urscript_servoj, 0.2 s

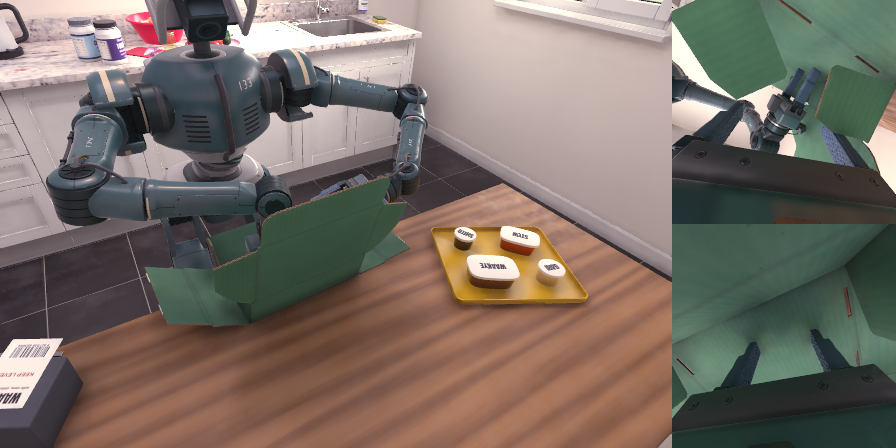R joints 89 17 -96 90 -91 84 -100, 459 -24 865, 1 0 -100, -13 -99 0, 71. L joints 72 65 -89 106 -15 44 -80, 428 115 953, 4 -98 -20, 96 9 -27, 108. Torso joints 334. Base. Camera 1015 -241 1473, -67 42 -61, 51 86 3
servoj([1.5584, 0.3043, -1.6702, 1.5729, -1.5874, 1.4668, -1.7431]) # right
rq_move(90) # right
servoj([1.2607, 1.1327, -1.5577, 1.8523, -0.2694, 0.7718, -1.3989]) # left
rq_move(5) # left
set_torso([0.334])
set_base([0.000, 0.000, 0.0000])

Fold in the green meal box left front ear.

servoj([1.5461, 0.3047, -1.6798, 1.5659, -1.6006, 1.4520, -1.7391]) # right
servoj([1.2344, 1.1589, -1.5645, 1.9036, -0.2717, 0.7470, -1.3977]) # left
rq_move(1) # left
set_torso([0.333])
set_base([0.000, 0.000, 0.0002])
